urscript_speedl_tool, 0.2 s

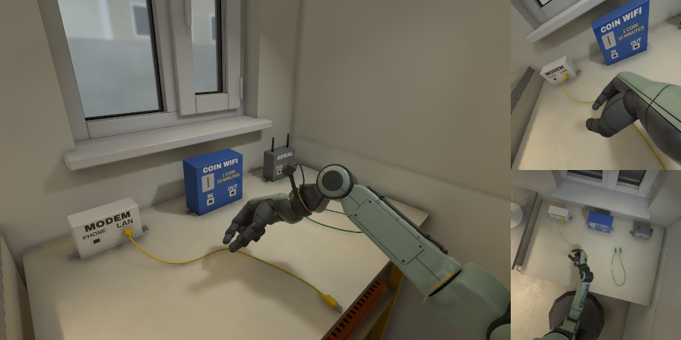R -39 385 473, -67 57 -48, -38 29 88, 11, tips 20 34 149, 21 77 151, 8 52 90, -13 48 80. Base. Camera 472, 1 40 91, 100 -3 0

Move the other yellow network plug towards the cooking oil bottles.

speedl(in_tool([-0.056, -0.066, -0.041, 0.01, -0.37, -0.62]), a=5)
rq_move(229)
set_thumb([0.000, 0.000, 0.000])
set_index([0.000, 0.000, 0.000])
set_middle([0.000, 0.000, 0.000])
set_ring([0.000, 0.000, 0.000])
set_base([0.000, 0.000, 0.00])
